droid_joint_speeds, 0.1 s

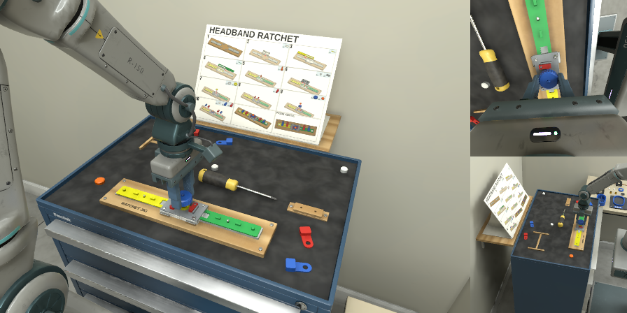R joints -8 7 -14 131 3 42 84, 406 -33 56, 0 0 -100, -100 4 0, 36. Torso joints 551. Base. Camera -39 -368 538, 74 35 -57, 43 -90 0

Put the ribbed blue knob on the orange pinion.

[0.00, 0.02, 0.00, 0.02, 0.01, -0.04, 0.00, 0.76, 0.000, 0.000, 0.000, 0.00]
